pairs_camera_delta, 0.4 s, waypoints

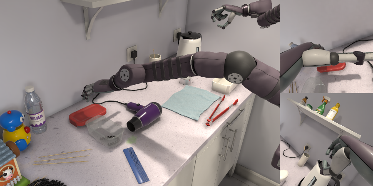R 406 -372 1375, -65 59 48, -72 -67 -15, 8, tips 16 24 122, 16 60 123, 7 35 79, -9 32 70, -22 32 62. L -161 40 1111, -18 72 67, 90 40 -19, 114, tips 122 15 82, 22 -119 138, 4 -127 140, -14 -121 134, -27 -94 121. Camera 689, 0 -86 -51

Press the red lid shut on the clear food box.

R: position x=+30 y=-7 z=+5 rotation rx=-9.5 ry=-1.3 rz=+2.7 grip=-1 thumb thumb_x=+0 thumb_y=+0 thumb_z=+0 index index_x=+0 index_y=+0 index_z=+0 middle middle_x=+0 middle_y=+0 middle_z=+0 ring ring_x=+0 ring_y=+0 ring_z=+0 little little_x=+0 little_y=+1 little_z=+0 | L: position x=-6 y=+22 z=+26 rotation rx=-1.1 ry=-1.1 rz=+0.9 thumb thumb_x=+10 thumb_y=-6 thumb_z=-18 ring ring_x=+0 ring_y=+1 ring_z=+0 little little_x=+0 little_y=-3 little_z=+0
